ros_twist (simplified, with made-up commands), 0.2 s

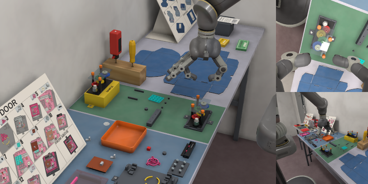R 430 -79 189, -1 0 -100, 94 33 -1, 40, tips 0 -33 158, 30 124 157, 0 30 160, -30 123 158. Base. Camera -36 1360 1002, 39 -77 -50, -89 -46 1

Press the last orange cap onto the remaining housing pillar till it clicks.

finished: true
